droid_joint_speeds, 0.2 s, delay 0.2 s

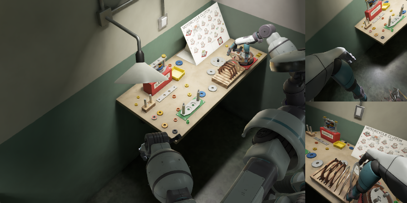R joints 30 41 23 98 66 -82 -13, 644 -546 126, 4 27 -96, 98 17 9, 73, tips 21 -7 153, 21 117 155, 9 55 82. L joints 69 105 -53 134 84 -58 26, 443 450 234, -25 4 -97, -95 17 25, 119, tips 22 14 152, 30 -130 154, 6 -130 154. Torso joints 477. Base. Camera -99 938 1428, 50 -46 -73, -73 -69 -6

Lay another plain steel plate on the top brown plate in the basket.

[-0.17, 0.15, -0.11, 0.23, -0.44, 0.31, -0.41, 0.52, 0.000, 0.000, 0.000, 0.000, 0.000, 0.000, 0.000, 0.000, 0.000, 0.00, 0.00, 0.00, 0.00, 0.00, 0.00, 0.00, 0.00, 0.000, 0.000, 0.000, 0.000, 0.000, 0.000, 0.000, 0.000, 0.000, 0.000, 0.000, 0.000, 0.00]
